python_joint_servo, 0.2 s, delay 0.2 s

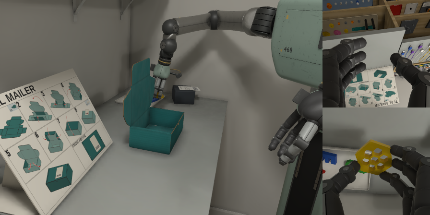R joints 102 93 -111 112 -76 -13 50, 394 -548 945, 14 -13 -98, 54 84 -3, 50, tips 0 -35 145, 23 30 147, 0 32 146, -23 11 146. L joints 116 76 -112 141 -68 -11 16, 447 269 1054, 42 -17 -89, 69 70 19, 39, tips 0 33 145, 23 -24 147, 0 -24 147, -23 -24 146. Torso joints 790. Base. Camera 918 638 1325, -40 -85 -33, -91 40 7
right.servo_j([1.783, 1.628, -1.944, 1.947, -1.327, -0.235, 0.873])
right.gripper.move(0.050)
right.move_thumb(0.000, -0.035, 0.145)
right.move_index(0.023, 0.030, 0.147)
right.move_middle(0.000, 0.032, 0.146)
right.move_ring(-0.023, 0.011, 0.146)
left.servo_j([2.024, 1.327, -1.946, 2.460, -1.182, -0.196, 0.279])
left.gripper.move(0.039)
left.move_thumb(0.000, 0.033, 0.145)
left.move_index(0.023, -0.024, 0.147)
left.move_middle(0.000, -0.024, 0.147)
left.move_ring(-0.023, -0.024, 0.146)
torso.move(0.790)
base.move(0.000, 0.000, 0.000)

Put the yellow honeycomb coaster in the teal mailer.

right.servo_j([1.741, 1.534, -1.884, 2.281, -1.420, -0.285, 1.358])
right.gripper.move(0.035)
right.move_thumb(0.000, -0.025, 0.143)
right.move_index(0.023, 0.022, 0.145)
right.move_middle(0.000, 0.025, 0.145)
right.move_ring(-0.023, 0.008, 0.145)
left.servo_j([2.022, 1.326, -1.947, 2.457, -1.180, -0.197, 0.276])
left.move_index(0.023, -0.025, 0.147)
left.move_middle(0.000, -0.025, 0.147)
